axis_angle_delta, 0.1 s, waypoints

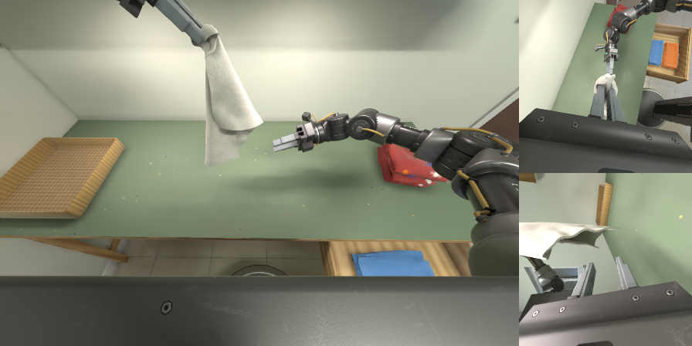R 538 -57 959, -18 96 -23, 38 -15 -91, 38. L 498 110 1281, 21 -60 -77, -98 -9 -19, 7. Base. Head 0 54. Camera 123 0 1383, 58 0 -81, 0 -100 0

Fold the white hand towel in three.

right position: -0.1 0.6 -0.2; rotation: 0.64 -0.76 0.07 6.4; gripper: 4.0
left position: 0.0 0.0 0.4; rotation: 0.96 -0.19 -0.22 0.4
base: 0.0 0.0 0.1
head: 1.0 -0.6
